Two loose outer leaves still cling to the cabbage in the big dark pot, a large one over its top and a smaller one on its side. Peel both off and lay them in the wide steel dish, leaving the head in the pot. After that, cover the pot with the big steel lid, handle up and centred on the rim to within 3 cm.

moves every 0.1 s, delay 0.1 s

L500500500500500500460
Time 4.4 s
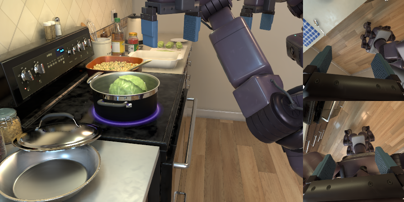C524 R587544490500600500583500556094e651525544 L511534397500600501584499555094e546519470

R504500502 L497502503500500500460
R511501506 L492506509500500500460
R520502512 L484511517
R529502517 L476516525
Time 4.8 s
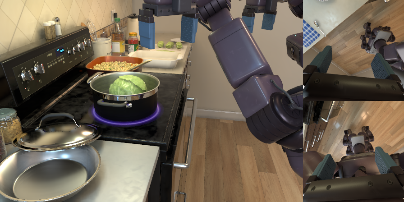C524 R590544492500600500583500556094e653525545 L509535399500600501584499555088e545520471

R537502521e539508514 L469521531500500500460e491523517
R544502523e548509514 L466524536500500500460e492527519
R548503525e552512513 L465525538500500500463e495526518
R548503526e552515511 L465526540e503518515
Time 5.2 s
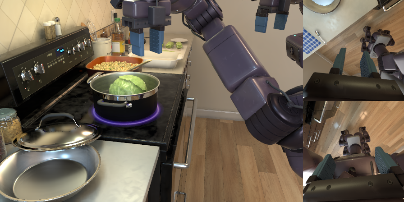C524 R605545500500600500583500556094e667528550 L497544411500600500583499555030e542529478

R547503526e553516508 L465526541e505516514
R548503525e553517505 L467524542e507512512
R544503524e550517502 L469524544e508512512
R538503521e544516499 L471525546500500501500e506515512
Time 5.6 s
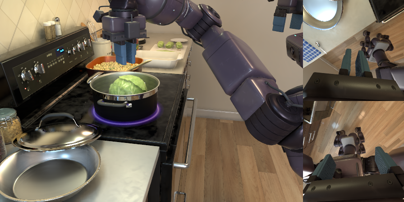C524 R624546510500600499583501556094e688535554 L484553428501600500583499555015e543536484

R530502516 L473525547e509512511
R522501512 L476524548e509509509
R513500507 L479521550e508511509
L482521552e504518511
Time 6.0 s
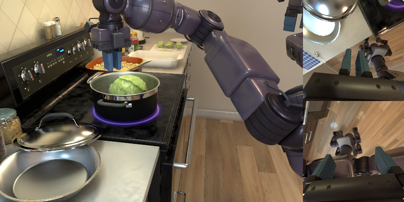C524 R636547516500600499583501556094e703540553 L474563447500600500583500555015e546541488

L486519545500500500500
L493511526
L498502508
hold
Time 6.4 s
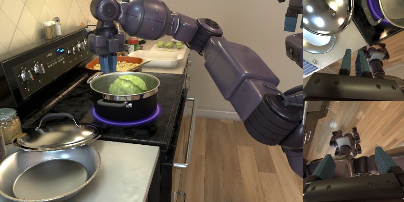C524 R636547517500600499583500556094e705541553 L469569462500600499583500555015e547547491

hold
hold
L500501501
hold
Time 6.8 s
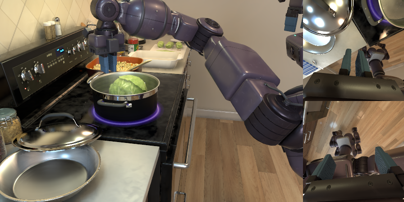C524 R636547517500600499583500556094e705541553 L469569461500600500583500555015e547547491

L499500502
L495506509498500499500e499501500
L489513518497499498500e498500499
L486518528496499497500e497498498
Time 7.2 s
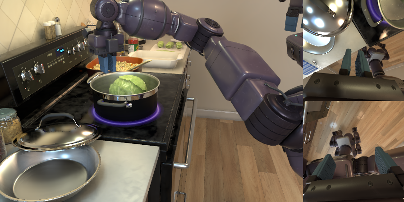C524 R636547517500600499583500556094e705541553 L468570464501600498583500555015e547547491

L484522537496499497500e497499498
L485527547496500498500e496501499
L486530556496500499500e496500498
L490529564498501500500e497499498
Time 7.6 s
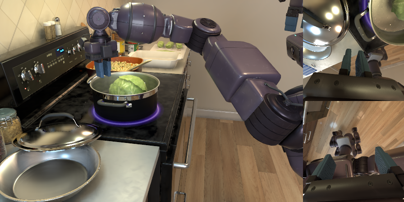C524 R636547517500600499583500556094e705541552 L462580479504600493583500556015e545547491

L496526568500501502500e497498498
L502523570502501502500e497500499
L506518568504500503500e498498498
L509513561506500502500e497500499
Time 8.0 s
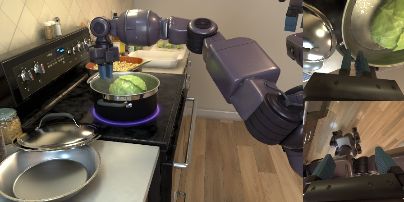C524 R636547517500600499583500556094e705541552 L461589506503600492583502555015e544547490

L510507551506500502500e499499499
L510504539505500502500e499499500
L507502525e501498499
L503500511502500501500
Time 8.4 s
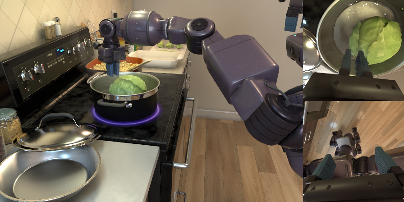C524 R636547517500600499583500556094e705541553 L464592526500600499583501555015e543547490

hold
hold
hold
L500501500
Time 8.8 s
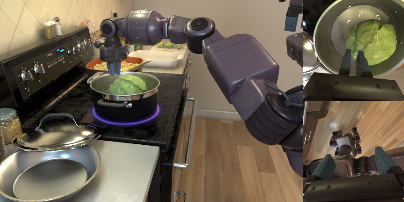C524 R636547517500600499583500556094e705541552 L465592527500600500583500555015e543547490

L501502499
L501505498e502506505
L500506498e504508505
L499507498e502509505
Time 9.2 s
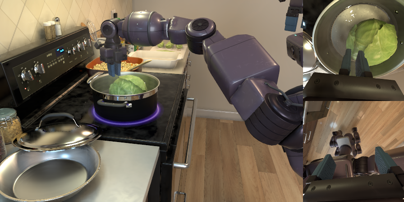C524 R636547517500600499583500556094e705541552 L465593527500600500583500555015e544548490

L499505498e501507504
L501505498e502508505
L501506499e501508505
L500508500500501499500e500509504
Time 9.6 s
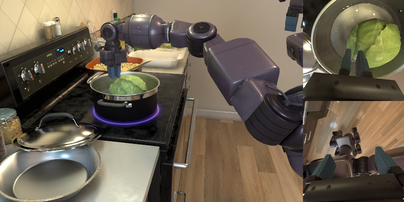C524 R636547517500600499583500556094e705541552 L465596526500600500583500555015e545551492

L499506499e500505502
L499505498
L500505499
L500506499
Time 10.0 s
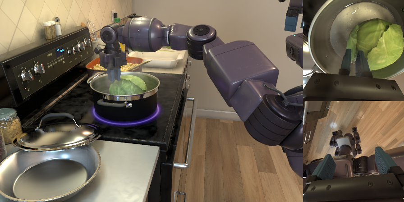C524 R636547517500600499583500556094e705541553 L465598525500600500584500555015e545553493

L500506500
L500506500
L500506500
L500506499
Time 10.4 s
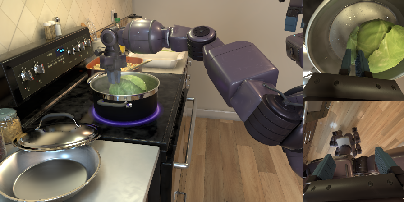C524 R636547517500600499583500556094e705541553 L465601525500600500584500555015e545554494

L500506500
L500506500
L500506500
L500500500
